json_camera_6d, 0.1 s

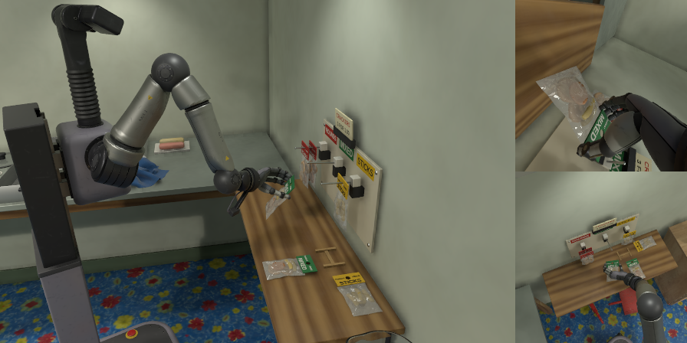R 80 50 1160, 91 37 19, 2 -49 87, 64, tips 12 2 105, 18 78 105, 3 79 105, -10 78 102. Base. Camera 688, -2 -91 -41
{"arm": {"position": [0.080, 0.050, 1.160], "rotation": [-0.419, 0.789, 0.450, 0.016, -0.489, 0.872], "gripper": 0.064, "thumb": [0.012, 0.002, 0.105], "index": [0.018, 0.078, 0.105], "middle": [0.003, 0.079, 0.105], "ring": [-0.010, 0.078, 0.102]}, "base": [0.000, 0.000, 0.000]}

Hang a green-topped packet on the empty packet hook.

{"arm": {"position": [0.083, 0.035, 1.151], "rotation": [-0.219, 0.864, 0.453, -0.053, -0.474, 0.879], "gripper": 0.050, "thumb": [0.012, 0.013, 0.105], "index": [0.018, 0.072, 0.106], "middle": [0.004, 0.077, 0.105], "ring": [-0.010, 0.076, 0.102]}, "base": [0.000, 0.000, 0.000]}
